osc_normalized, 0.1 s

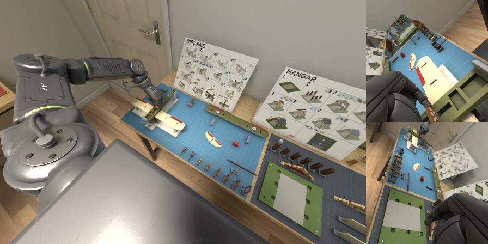R 300 -448 1044, 0 0 -100, 50 86 0, 28, tips 12 12 105, 13 67 105, 5 37 62, -9 34 55, -18 33 50. L 419 397 900, 1 2 -100, -1 100 2, 12, tips 12 -22 104, 13 -56 105, 6 -38 53, -9 -35 47, -18 -35 43. Base. Head 32 56. Camera 111 38 1429, 47 30 -83, 54 -84 0

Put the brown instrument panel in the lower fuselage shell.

[0.000, 0.000, 0.000, 0.000, 0.000, 0.000, 0.31, 0.000, 0.000, 0.000, 0.000, 0.000, 0.000, 0.000, 0.000, 0.000, 0.000, 0.000, 0.000, 0.000, 0.000, 0.000, 0.000, 0.000, 0.000, 0.000, 0.000, 0.000, 1.00, -0.002, 0.012, 0.005, -0.001, -0.014, 0.006, 0.000, 0.000, 0.000, 0.000, 0.000, 0.000, 0.000, 0.000, 0.000, 0.000, 0.000, 0.000, 0.000, 0.000]
